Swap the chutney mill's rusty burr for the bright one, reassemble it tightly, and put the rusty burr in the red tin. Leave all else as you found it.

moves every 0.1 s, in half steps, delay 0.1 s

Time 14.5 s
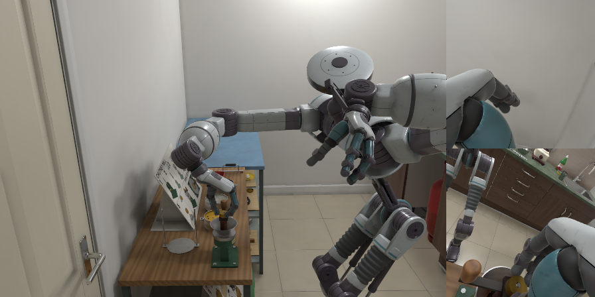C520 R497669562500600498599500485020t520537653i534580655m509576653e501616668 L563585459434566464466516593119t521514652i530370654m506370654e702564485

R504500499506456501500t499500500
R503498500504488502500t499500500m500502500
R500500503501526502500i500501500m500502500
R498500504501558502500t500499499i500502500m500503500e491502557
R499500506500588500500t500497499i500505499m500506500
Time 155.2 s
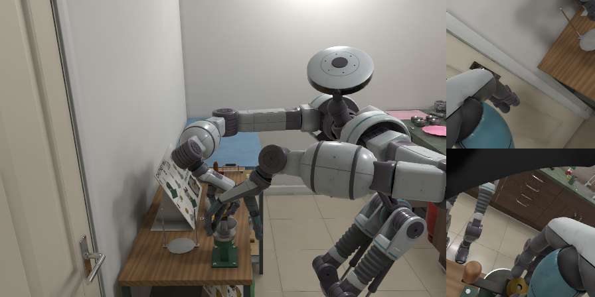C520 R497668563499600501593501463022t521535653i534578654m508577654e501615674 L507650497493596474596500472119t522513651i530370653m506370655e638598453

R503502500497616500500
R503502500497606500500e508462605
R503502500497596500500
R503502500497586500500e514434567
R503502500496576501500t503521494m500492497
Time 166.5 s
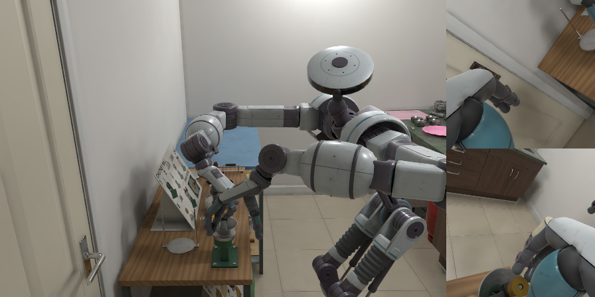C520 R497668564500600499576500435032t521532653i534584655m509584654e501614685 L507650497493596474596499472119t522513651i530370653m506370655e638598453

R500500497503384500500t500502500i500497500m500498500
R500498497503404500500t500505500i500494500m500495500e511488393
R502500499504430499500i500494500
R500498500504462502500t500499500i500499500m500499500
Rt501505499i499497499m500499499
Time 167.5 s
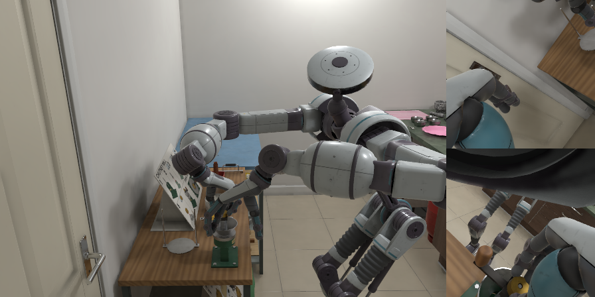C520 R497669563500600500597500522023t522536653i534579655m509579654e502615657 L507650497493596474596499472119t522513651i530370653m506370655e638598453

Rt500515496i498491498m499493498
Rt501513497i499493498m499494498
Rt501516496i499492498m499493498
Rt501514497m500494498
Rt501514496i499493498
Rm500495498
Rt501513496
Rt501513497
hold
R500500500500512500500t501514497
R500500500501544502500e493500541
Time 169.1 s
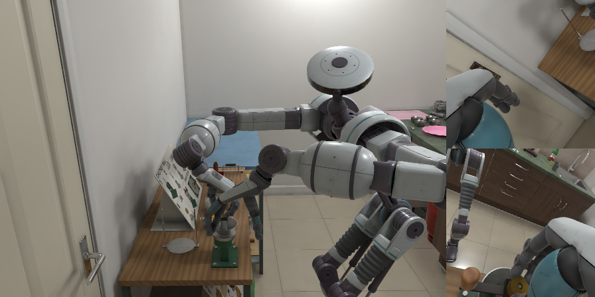C520 R497668563499600501591502458022t521536653i534578655m509579654e501615676 L507650497493596474596500472119t522513651i530370653m506370655e638598453

R503500500497602500500e510454601
R503502500497592500500t503517495
R503500500496582501500i499492498e515430562
R503500500496572501500
R501502502498566501500t504519494m500493497
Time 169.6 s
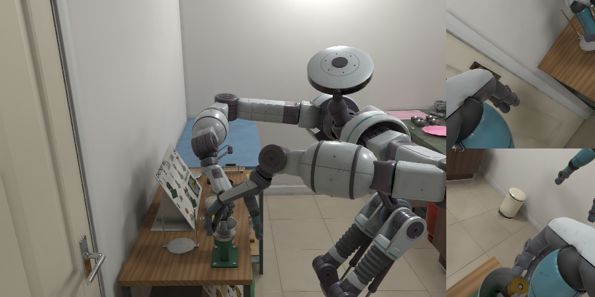C520 R497668563500600501521501402022t520536653i534578654m509579654e504599699 L507650497493596474596499472119t522513651i530370653m506370655e638599453

R502502499498562501500e518414507
R502502499498562501500
R503502500500560503500t504519495i498491497e511450491
R503502500501560502500t505520494m499492497e499500493
R502502499501560502500i498490497e489540493
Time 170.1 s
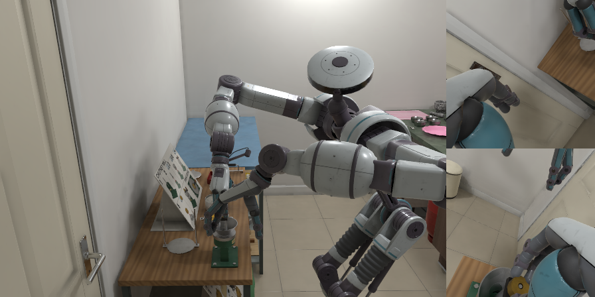C520 R497668563500600500473500404022t520536653i534578655m509579654e507584699 L507650497493596474596499472119t522513651i530370653m506370655e638598453

R500502500501566502500e488540484
R502502499501574502500
R502500499502582503500
R500500497502594503500e495482418
R500500497502606503500
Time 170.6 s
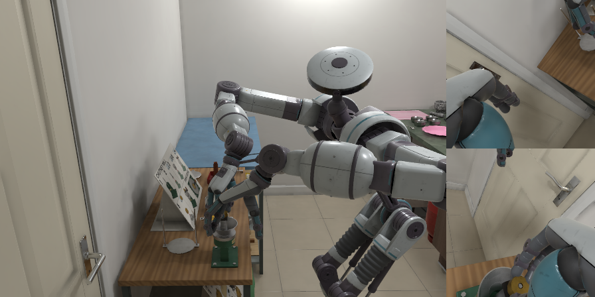C520 R497668563501600499423501436022t521537653i534578655m508579653e505590694 L507650497493596474596499472119t522513651i530370653m506370655e638598453

R500500497502614503500e500484376
R499500498504618502500t503519495e505488370
R500500497505606504500t502509498i499495499m500497499
R500500497507584502500t500501500i500501500m500501500
R500500500504550502500t501500500
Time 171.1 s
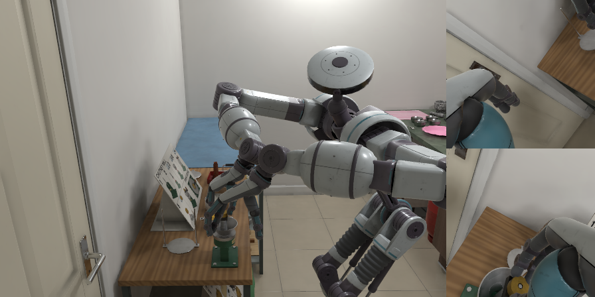C520 R497669563501600498403501524022t521536653i534578655m508578654e504588668 L507650497493596474596499472119t522513651i530370653m506370655e638597454

R498500501503518500500t501499500i500501500
R498500501503480500500i500501500m500500499e502488509
R500500500503448500500t501499500i500502500m500501500
R501500502500418500500t500497500i500503500m500504500e496486579
R500500503499396498500
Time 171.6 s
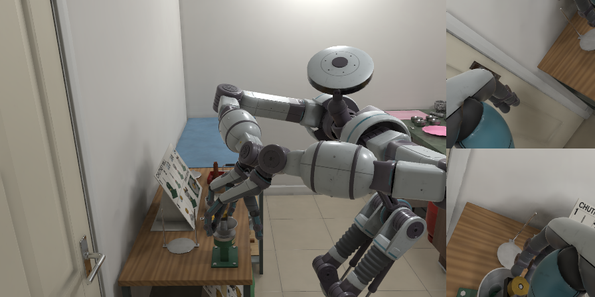C520 R497669563500600500405500530027t521534653i534581655m508581653e505588664 L507650497493596474596500472119t522513651i530370653m506370655e638598453

R498500504499386498500m500503500e496508622
R498500504497386500500t500500499i500502500m500501501e500514621
R501500504496394498500t500501500
R501500502496406498500t500500501i499502500m501500501e507506588
R500498500495416496500t500500501i499501500m501500500e510496558
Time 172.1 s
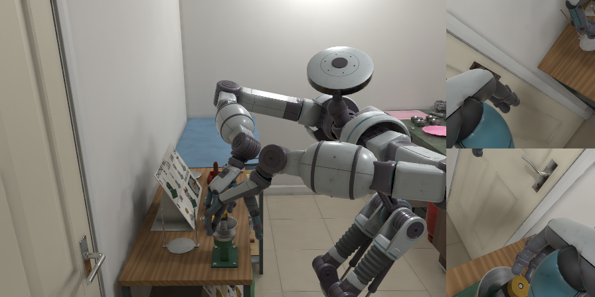C520 R498669563499600502418500442032t521532653i534584655m508585654e505589690 L507650497493596474596500472119t522513651i530370653m506370655e638599453

R498498501498424497500
R498500501498430497500
R497500500498434497500
R497500500498434497500
R497500500498434497500e492540503
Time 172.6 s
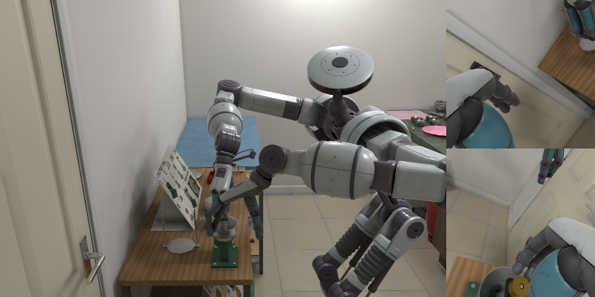C520 R498668563499600501471501404033t521532654i533585655m509584654e506591700 L507650497493596474596500472119t522513651i530370653m506370655e638598453

R498500501498434497500
R497500500498436497500e489558486
R500502500500434497500
R499500498500426497500
R500502500500414497500e487568437
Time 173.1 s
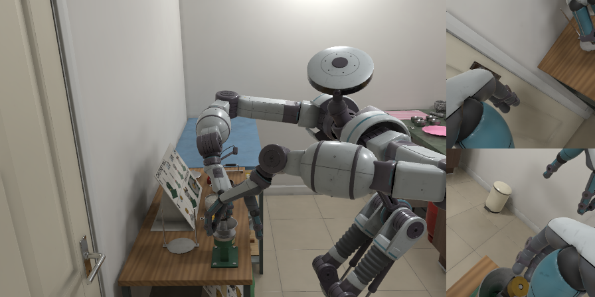C520 R497668564499600500532500405033t521532654i533585655m509585654e503608696 L507650497493596474596500472119t522513651i530370653m506370655e638598453

R499500498500404497500
R500500497502394499500e491536391
R500500497502384499500e497522376
R499500496502380499500
R500498497502388499500t500504500i500496500m500497500e508496373
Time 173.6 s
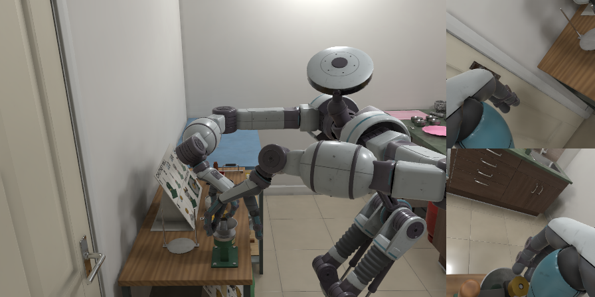C520 R497669564499600499589500455033t521532654i533585655m509585654e501616678 L507650497493596474596499472119t522513651i530370653m506370655e638598453

R500500497504408499500t500506500i500494500m500495500
R500498500504436502500t500506500i500494500m500495500
R500500500504468502500t500502500i500499500m499500500
Rt500508498i500496499m500498499
R501500502503498500500t501516495i499493497m500495497
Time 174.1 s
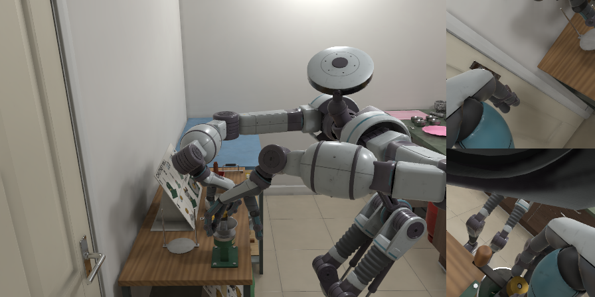C520 R497668563500600499598500522026t522535654i534581655m509581654e502616657 L507650497493596474596499472119t522513651i530370653m506370655e638598453

Rt501520494i499490497m500492497
Rt502520494
Rt502521493i499490497m499491497
Rt502521494
Ri498490497
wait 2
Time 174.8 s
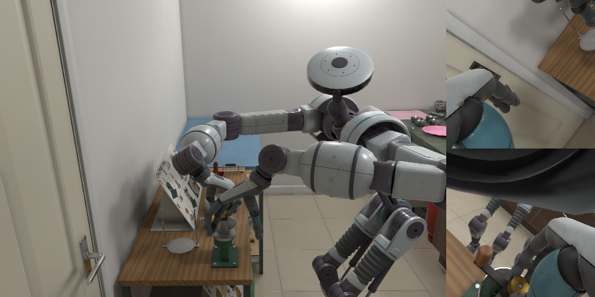C520 R497669563500600500597500522022t521537653i534579654m508579653e502616657 L507650497493596474596499472119t522513651i530370653m506370655e638598453

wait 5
R501498502500534500500e494498532
R503500500500572500500
R501500502500602500500e488504603
R502500503497612500500
R503500500497616500500m500493498e498488631
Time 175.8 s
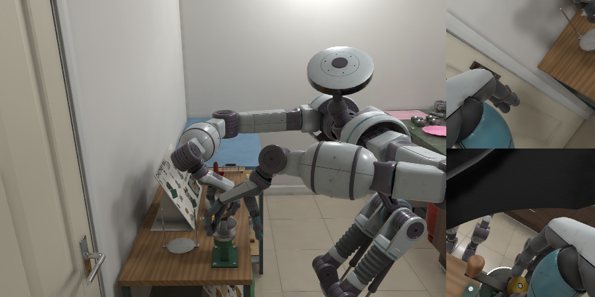C520 R497669563499600501596501473022t521537653i534579654m508579653e501616674 L507650497493596474596500472119t522513651i530370653m506370655e638598453

R503500500497616500500
R503500500497606500500e508462605
R503500500497596500500t502520494m500494498
R503500500497586500500e514434567
R502502499496576501500t503519495i499492498
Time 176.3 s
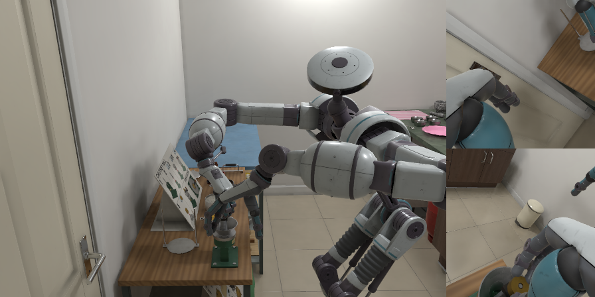C520 R497669564500600502544502410022t520537653i534579654m508579654e502608694 L507650497493596474596500472119t522513651i530370653m506370655e638598453

R502500499496568501500
R502502499498564501500e517416515
R502502499498564501500t503518495
R502502499501562502500t503517495m500495498e511446494
R502502499500562500500i498493498e500498500
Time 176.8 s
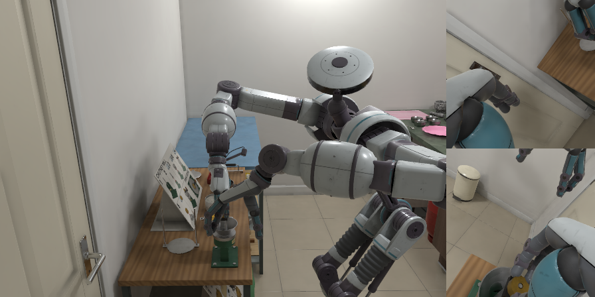C520 R497668563500600500480500402022t520537653i534578654m508579654e507587699 L507650497493596474596499472119t522513651i530370653m506370655e638598453

R502502499500562500500t503516495e491538495
R502502499500566503500e487546487
R500502497500574503500t504518495i499491498m500493498
R500500497502582503500t504520494i498490497m500492498
R500500497502594503500t504521494e495480418
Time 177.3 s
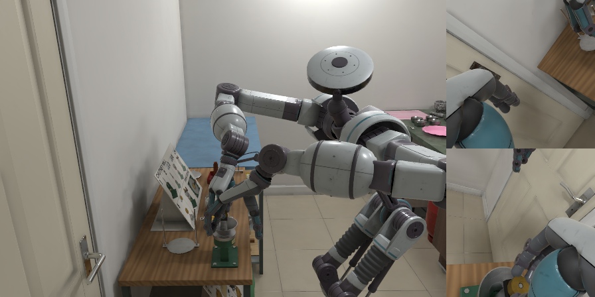C520 R497669563501600499435500424022t520537653i534579654m508579654e505593697 L507650497493596474596500472119t522513651i530370653m506370655e638598453

R500502497502604503500i498490497
R500502497502614503500e498484380
R499500498504618502500e502492369 Le498492501
R499500498504608502500t502511498i499495499m500496499
R499500498504586502500t500501500i499500500m500500499e509500404
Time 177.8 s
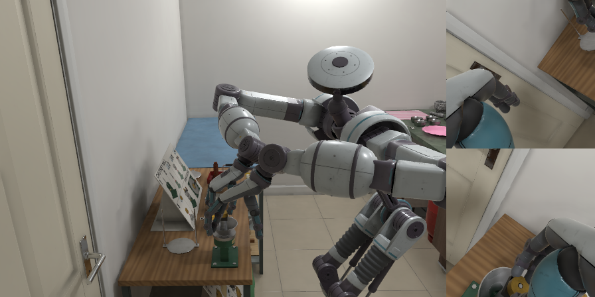C520 R498669563500600498401501514022t521537653i534579654m509579654e504591668 L507650497493596473596499472119t522513651i530370653m506370655e638597454

R499500498504554502500t500499500i500501500m500501500e511486436
R500500500503522500500i500501500m500501500
R500498500503486500500t501500499i500501500m500501500
R500500503502450499500t501500500i500501500m500501500e497488542
R498500501502420499500t501497500i500504500m500504500
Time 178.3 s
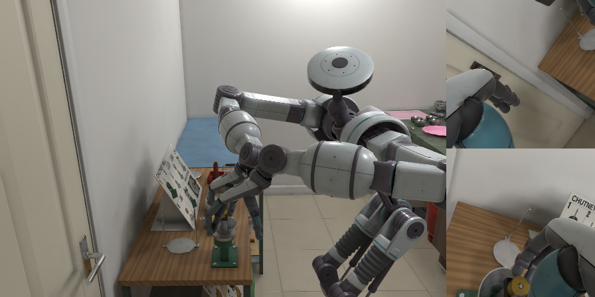C520 R497669563500600500407500537027t520534653i533581655m509581654e505589664 L507650497493596474596500472119t522513651i530370653m506370655e638598453

R500500503499398498500t500497500e495492605
R501502504499386498500t500497500m500502500e497500621
R501500504496386498500t500499500
R500498503496394498500e502524610
R498498501496406498500
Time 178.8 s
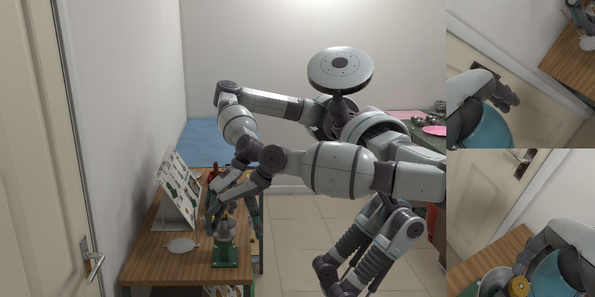C520 R498669563500600502409500459033t521531653i533584655m509585654e504588685 L507650497493596474596500472119t522513651i530370653m506370655e638598453

R498498501496416498500e505514569 Le498494501
R498502501496422495500
R498500501498428497500t501500500
R498498501498432497500
R500500500498436497500
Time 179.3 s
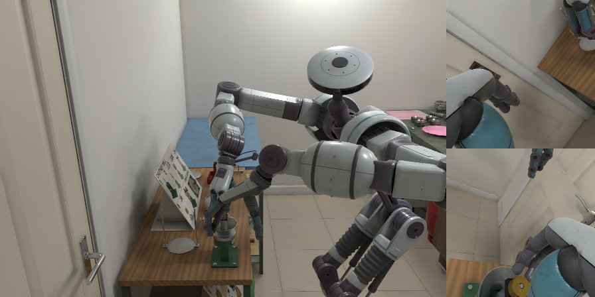C520 R497669563499600501459501409033t521531653i534584655m509584654e505592700 L507650497493596474596500472119t522513651i530370653m506370655e638597453

R497500500498436497500e495534506
R497500500498436497500e492542493
R499498498498434497500
R500500500500434497500e489564476
R497500500500426497500
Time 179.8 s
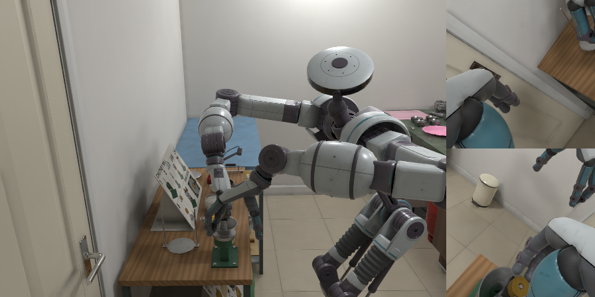C520 R497669563499600500514500401033t521531653i534584655m509584654e504602700 L507650497493596474596499472119t522513651i530370653m506370655e638598453

R499500498500416497500e489558440
R502504499500406497500
R500500497502394499500e492536395
R499500498502386499500
R499498496503380498500e503506364
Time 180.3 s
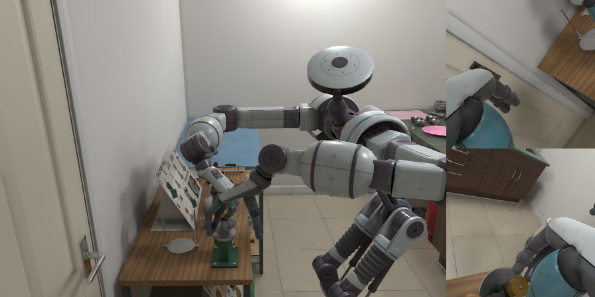C520 R497669564499600499577500437033t522531653i534585655m509584654e501616685 L507650497493596474596499472119t522513651i530370653m506370655e638597454

R500498497503386498500t500503500i500497500m500499501
R502496496503406500500t500505500i500494500m500496501e510486396
R502500499503434500500t500505500
R500498500504464502500t500501500i500496500m500495500
Rt500505499i500497499m500498499
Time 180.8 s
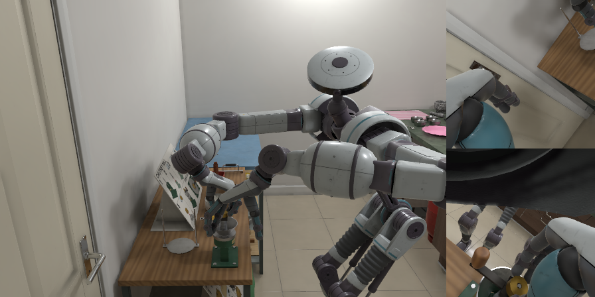C520 R497669563501600499598500520026t522534653i534580655m509581655e502617658 L507650497493596474596499472119t522513651i530370653m506370655e638597454

Rt500513496i499494497m500495497
Rt501519494i499491497m500493496
Rt501513496i499494498m500496498
Rt501513497i499493498m500495498
R501498502i499492498
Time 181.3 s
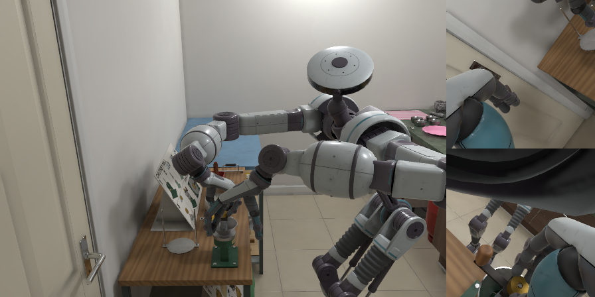C520 R497669563500600500597500523023t522536653i534580654m509579654e502617657 L507650497493596474596499472119t522513651i530370653m506370655e638597454

hold
hold
hold
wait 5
R501500502500534500500e494500532
R501500502500572500500
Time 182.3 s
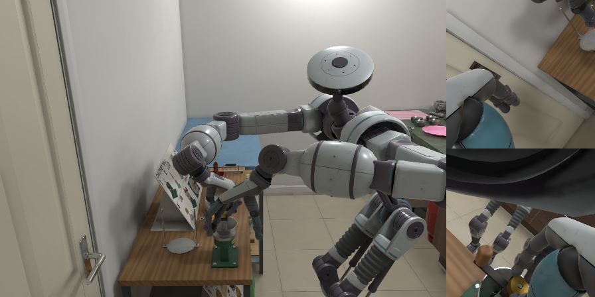C520 R497669563500600500599500516023t522536653i534579654m509578653e502616659 L507650497493596474596500472119t522513651i530370653m506370655e638597454

R500500503500602500500t501515496e488506603
R502500503500612500500t502517496i498492498m500494499
R501500502497616500500t503519495i498491498m500493498e498490631
R503500500497616500500t504520494i498490497
R503500500497606500500i498491497e508464608
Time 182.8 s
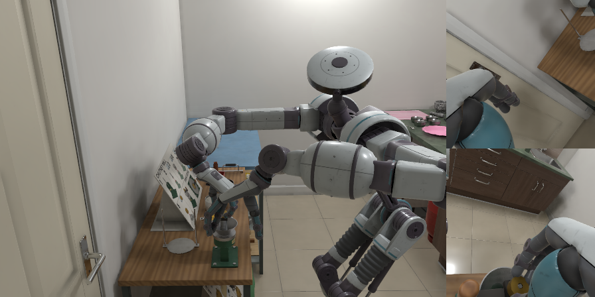C520 R497669563499600502578502437022t521536653i534578654m509579654e501616680 L507650497493596474596500472119t522513651i530370653m506370655e638598454

R503502500497594500500
R503500500496586501500e513440569
R503500500496576501500
R503500500496568501500e514424532
R503502500498564501500
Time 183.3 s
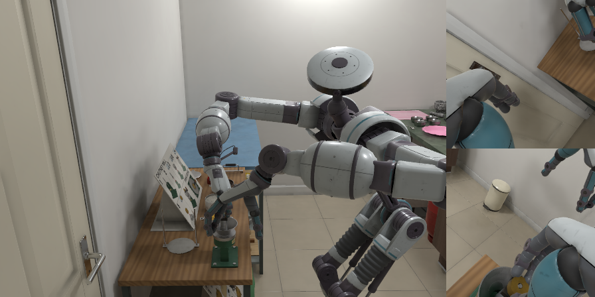C520 R497669563500600501513501401022t521536653i534578654m509579654e504603699 L507650497493596474596500472119t522513651i530370653m506370655e638598453

R502502499498564501500
R502502499501564502500e508456494
R502502499501562502500e499498496
R502502499501564502500e494516489 Le497506500
R502502499498568501500
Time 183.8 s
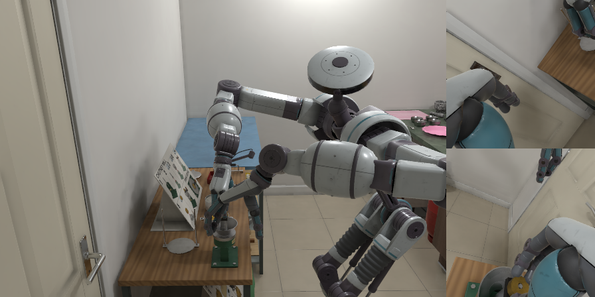C520 R497669563501600500460501409022t520537653i534579654m509579654e506590700 L507650497493596474596500472119t522513651i530370653m506370655e638597454

R503502498500576503500
R502502496502584503500e495480438
R500502497502594503500t505519494i498490497
R500502497502604503500e498474396
R500502497504614502500
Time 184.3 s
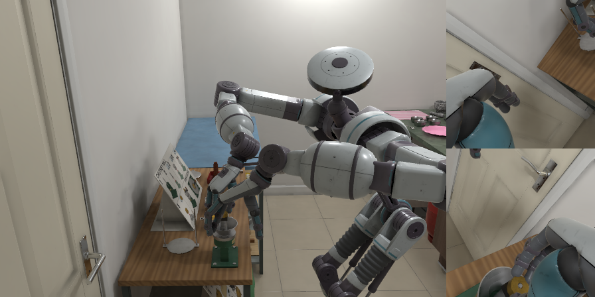C520 R497669563501600499410500457022t521537653i534579654m509579654e504590690 L507650497493596474596499472119t522513651i530370653m506370655e638599453

R500500497504618502500t504518495e504492368
R500500497504606502500t501509498i499495499m500497499
R500500497504584502500t499500500i501500500m500501500e507506411
R499500498504552502500i500501500
R499500498504518502500t501500500m500501500
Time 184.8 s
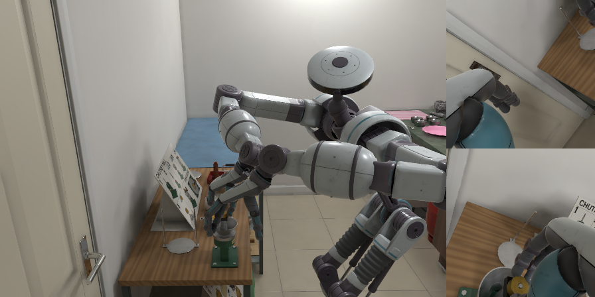C520 R497669563500600499410501543025t520535653i534580654m509580654e505589662 L507650497493596474596499472119t522513651i530370653m506370655e638598453

R500502500503480500500t501500500i499501500
R500502500500448500500t501499500i500502500m500501500
R500502500500418500500t501497500i500503500m500503500e494490578
R500500500500396500500e495490605
R500498500499386498500e498498618
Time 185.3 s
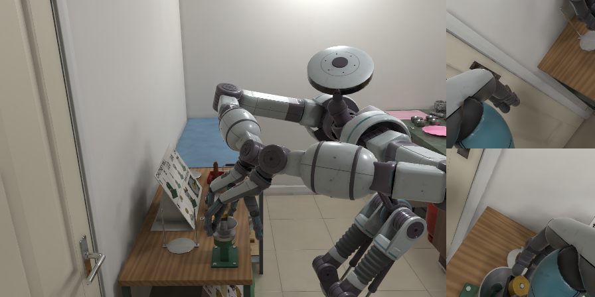C520 R497669563500600501400500506030t522533653i534583654m509583654e504589668 L507650497493596474596500472119t522513651i530370653m506370655e638598453

R501500502496386498500m500501500
R501500504496394498500e503520612
R501500504496408498500i500501500e508504585
R500498503496418498500e509496561
R501500502496424495500
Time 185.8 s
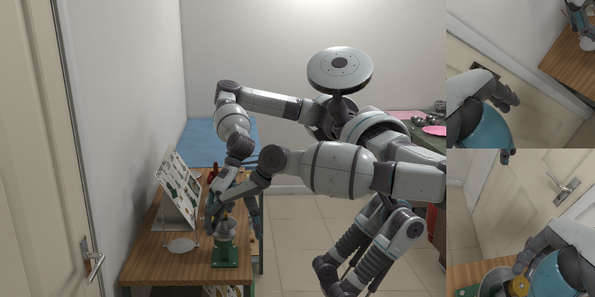C520 R498669563499600501433500425032t522532653i533584654m509584654e505589693 L507650497493596474596500472119t522513651i530370653m506370655e638599453

R498500501498430497500e503514536
R498500501498434497500
R497500500498436497500m500501500
R498502501498438497500e492540506
R498502501498438497500
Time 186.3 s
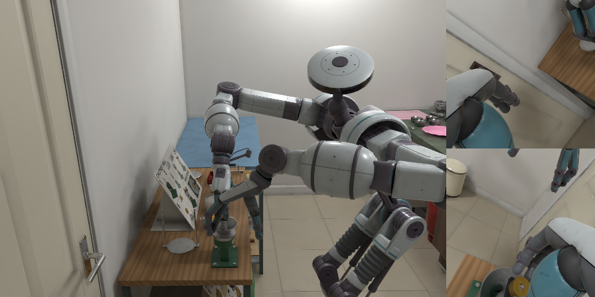C520 R498669563499600500487500401033t522532653i534585654m509585654e505592700 L507650497493596474596500472119t522513651i530370653m506370655e638598453

R498498501500436497500e489560489
R498498501500436497500
R499500498500428497500e488564461
R499502498500418497500
R499500498500408497500e488556423
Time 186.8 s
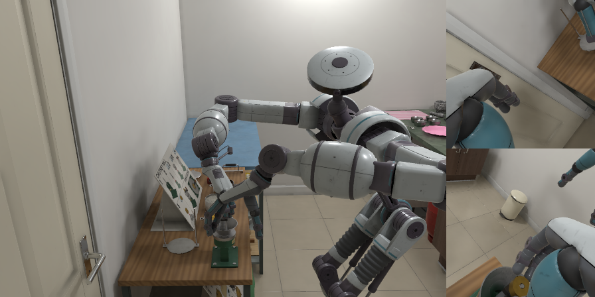C520 R497669564499600500550500413033t522532653i534585654m509585654e502610694 L507650497493596474596500472119t522513651i530370653m506370655e638598453

R498502501500396497500
R497500500502386499500e494526378
R498498497502380499500
R499498496504384499500t500501500i500498500m500499500e508494367
R500500497504404499500t500504500i500495500m500496500
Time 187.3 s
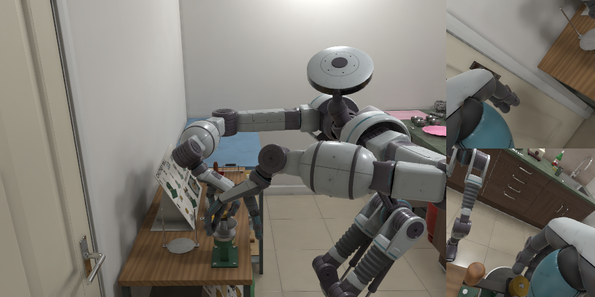C520 R497669564500600498598500481033t522532653i534585654m509585654e501617674 L507650497493596474596499472119t522513651i530370653m506370655e638598453

R500498497506430501500
R501500502504462502500t500504500i500495500m500496500e505490458
Rt500499500i501500500m500501500
Rt500507498i500497499m500498499
Rt501515496i499494498m500494498
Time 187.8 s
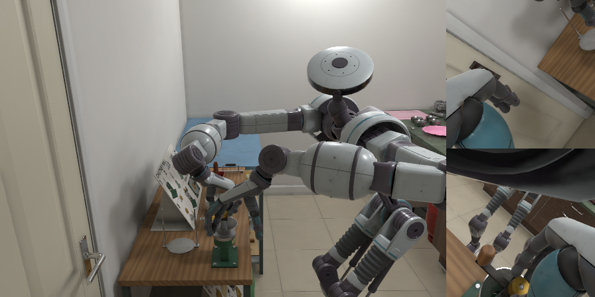C520 R497669564500600500597500522026t522534653i534579654m509582654e502615658 L507650497493596474596499472119t522513651i530370653m506370655e638599453

Rt501510498i499496499m500495499
Rt501508498
Rt501510498i499496499m500495498
R500500500t501512497i499495499m500494498
hold
Rt501514497i499494499m500493498
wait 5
R501500502500534500500t501516496i499493498m499491497
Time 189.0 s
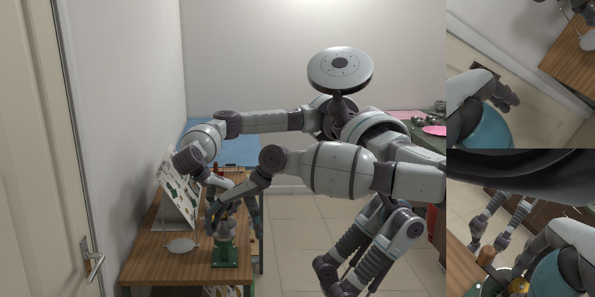C520 R497669564500600500597500522023t522536653i533578655m509581654e502615658 L507650497493596474596500472119t522513651i530370653m506370655e638599453

R501502502500570500500t502520494i499491497m499490496e490506566
R501502502500596500500t502522493i499490497m499489496
R503500500498604501500t503525491i498489496m500488495e493498612
R503502500497610500500t503528490i498487496m500487495
R503502500497610500500t503529489i497487495m499486494e503480622
